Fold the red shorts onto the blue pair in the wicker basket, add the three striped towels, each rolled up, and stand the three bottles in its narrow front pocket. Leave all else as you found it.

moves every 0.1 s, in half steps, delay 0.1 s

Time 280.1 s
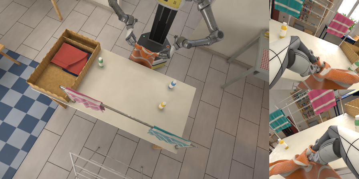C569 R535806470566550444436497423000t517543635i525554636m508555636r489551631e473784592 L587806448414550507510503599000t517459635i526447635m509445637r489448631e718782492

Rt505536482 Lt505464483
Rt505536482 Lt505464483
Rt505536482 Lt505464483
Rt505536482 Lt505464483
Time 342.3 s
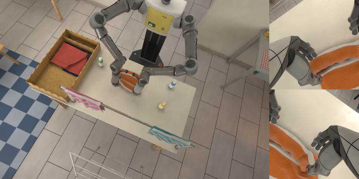C569 R502832393524591534465541416052t513516634i525585635m506584635r489585632e456730464 L540832377507591542535459584053t513484634i525415635m507415635r489415632e630744388

R504486555480498513500t501508501i500495500m500495500r500495500 L517486553475502505500t501492500i500505500m500505500r500505500
R506494557480498513500t501504500i500495500m500495500r500495500 L516494555475502505500t501496500i500505500m500505500r500505500
R506502557480498513500t501503500i500495500m500496500r500495500e476516529 L519502553477502505500t501496500i500505500m500505500r500505500e510512497
R506510555482498514500i500499500m500499500 L519510553477502505500t499500500i500501500m500501500
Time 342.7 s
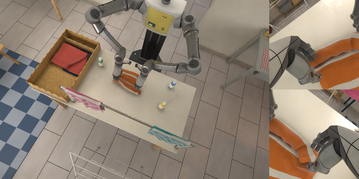C569 R503830404514597519463522410040t514522634i525578635m506578635r489579632e449731473 L543830388503597523537477590040t514478634i525422635m507422635r489421632e635744388

R508518556482498514500t500505500i500498500m500499500 L519516553477502503500t500495499i500502499m500501499
R508526558482500512500t500500501m500499500 L518524555479500503500t500499500i500501500m500501500
R508532560482500512500t500499500i500499500 L520532557479500503500t500499500m500501500
R510534558484500512500t500499500r500501500e492556513 L520536555479502503500t500496500i500502500m500502500e483550506
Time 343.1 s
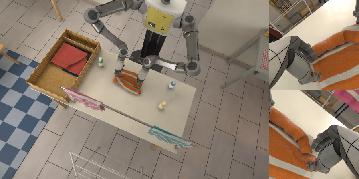C569 R504835416504600504462505408037t514523634i525577635m506577635r489577632e444741479 L547835399500600506538495592036t514476634i525423635m507423635r489423632e635753388

R509530548488500510500t500501500e497544506 L516532545484502502500t500499500i500500501m500501500
R507524533491500507500t500502500 L512522532490500501500i500499500m500499500
R504514517 L508512517i500499500m500499500
R501504506500500502500r500499500 L503504505498500500500
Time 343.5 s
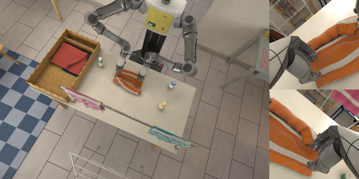C569 R505839423499600497462497408036t514525634i525577635m506577635r489578632e444748480 L549839406499600497539503592035t514475634i525423635m507423635r489423632e632759389

hold
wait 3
R502500500
hold
hold
